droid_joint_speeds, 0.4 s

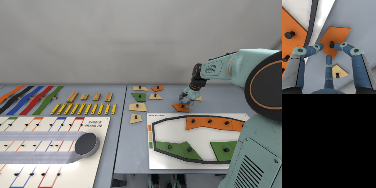R joints 11 14 99 2 55 -11, 460 -91 60, 0 -1 -100, 100 -2 0, 31, tips 0 -24 147, 20 12 147, -21 12 146. Torso joints 131. Base. Head 0 46. Camera 68 210 562, 69 0 -72, 0 -100 0

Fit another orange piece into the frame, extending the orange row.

[-0.02, 0.07, -0.07, 0.01, 0.00, -0.03, 0.78, 0.000, 0.000, 0.000, 0.000, 0.000, 0.000, 0.000, 0.000, 0.000, 0.000, 0.000, 0.000, 0.000, 0.00, 0.00]
